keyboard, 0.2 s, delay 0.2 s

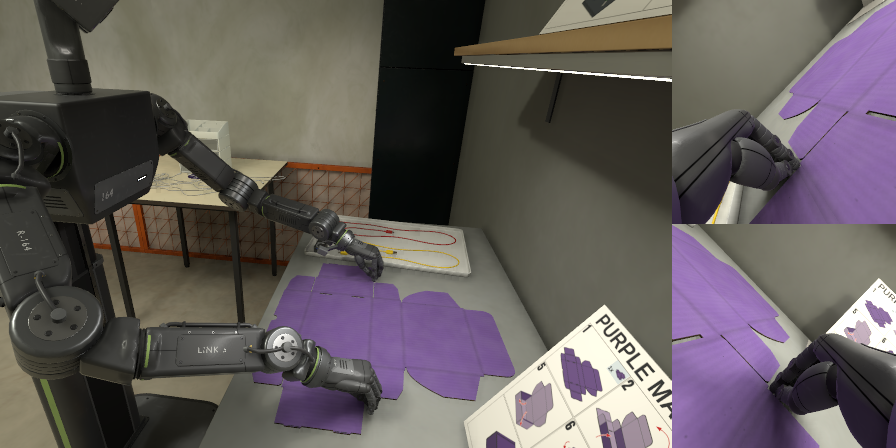R 72 561 503, 36 93 3, 93 -36 8, 0, tips 11 41 102, 17 42 105, 4 43 105, -10 42 102, -23 44 92. L 123 561 916, 34 93 -11, -88 36 30, 0, tips 11 -41 101, 18 -40 105, 3 -42 105, -10 -42 102, -23 -44 92. Base. Camera 1392, 1 40 92, 100 -3 0

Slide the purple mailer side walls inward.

R> a30 w1 L> a31
